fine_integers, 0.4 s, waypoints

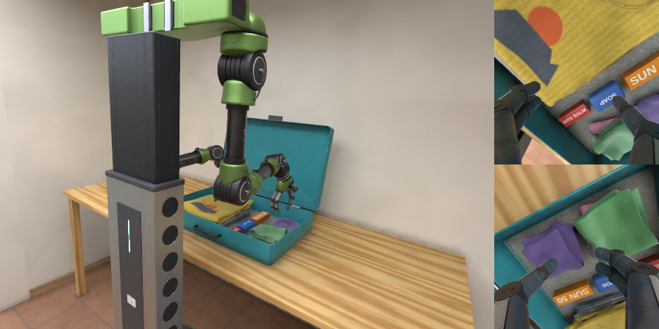R 465 -217 155, -1 0 -100, -94 34 1, 51, tips 0 -35 146, 12 33 147, -12 34 147. L 399 57 156, 0 0 -100, 73 -68 0, 99, tips 0 59 146, 12 -57 146, -12 -57 146. Base. Camera -656 -746 636, 81 54 -23, 56 -83 6
46533,-21730,15473,17951,-25704,-147,5088,0,-3451,14563,1152,3337,14705,-1151,3357,14665,39854,5708,15634,28762,12597,41,9935,0,5905,14563,1151,-5744,14638,-1151,-5737,14644,0,0,0

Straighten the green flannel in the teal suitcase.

43473,-19433,7291,18206,-21058,-4050,5037,0,-3479,14557,1151,3305,14702,-1151,3387,14659,39864,5692,15663,28765,12596,42,9996,0,5934,14558,1152,-5783,14632,-1152,-5776,14638,10,-4,0
